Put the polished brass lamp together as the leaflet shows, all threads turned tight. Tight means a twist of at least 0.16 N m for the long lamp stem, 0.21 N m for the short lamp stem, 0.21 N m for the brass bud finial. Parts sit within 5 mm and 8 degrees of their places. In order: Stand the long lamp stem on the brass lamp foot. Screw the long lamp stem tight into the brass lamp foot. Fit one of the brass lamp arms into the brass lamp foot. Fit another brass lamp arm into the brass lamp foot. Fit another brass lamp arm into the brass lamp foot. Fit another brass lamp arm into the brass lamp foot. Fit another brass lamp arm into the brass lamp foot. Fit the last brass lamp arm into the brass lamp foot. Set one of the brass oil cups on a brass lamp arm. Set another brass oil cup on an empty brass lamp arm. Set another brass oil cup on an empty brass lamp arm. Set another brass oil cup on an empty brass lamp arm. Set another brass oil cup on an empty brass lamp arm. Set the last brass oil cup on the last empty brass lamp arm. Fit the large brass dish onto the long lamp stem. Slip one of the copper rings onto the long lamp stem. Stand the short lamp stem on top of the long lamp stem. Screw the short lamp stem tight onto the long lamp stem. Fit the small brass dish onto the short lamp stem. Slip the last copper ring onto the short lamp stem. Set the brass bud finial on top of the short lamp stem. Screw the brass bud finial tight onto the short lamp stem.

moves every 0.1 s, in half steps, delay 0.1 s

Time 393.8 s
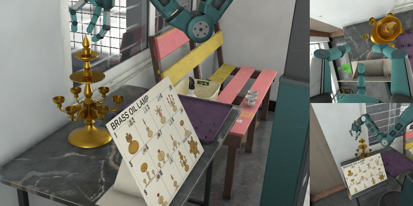C523 R452574551461592502584535543060t500462652i533519652m467519653e538571564

done
